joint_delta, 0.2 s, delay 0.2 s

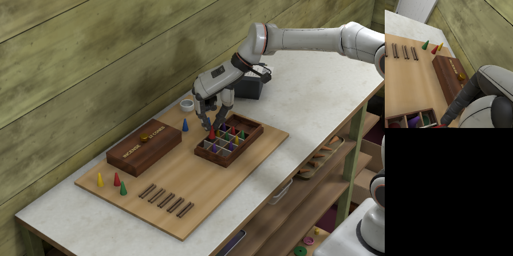R joints 2 3 106 24 61 -90, 593 115 96, 3 4 -100, 61 79 5, 0, tips 21 54 176, 24 77 178, 9 64 89, -15 61 79, -31 60 72. Torso joints 304. Camera -393 1241 1182, 55 -59 -59, -74 -68 -2

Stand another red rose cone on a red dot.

R500508514518480487501t502515495i503484494m500500500r500500500l501500500
